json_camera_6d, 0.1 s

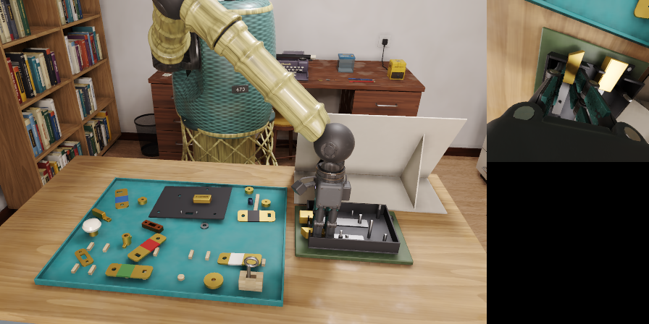R 194 162 951, 0 88 48, 11 -47 87, 19. Base. Camera 641, 0 -88 -48
{"arm": {"position": [0.194, 0.162, 0.951], "rotation": [-0.994, -0.055, 0.092, 0.107, -0.473, 0.874], "gripper": 0.019}, "base": [0.000, 0.000, 0.000]}

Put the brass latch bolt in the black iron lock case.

{"arm": {"position": [0.194, 0.163, 0.951], "rotation": [-0.994, -0.055, 0.092, 0.107, -0.473, 0.875], "gripper": 0.030}, "base": [0.000, 0.000, 0.000]}
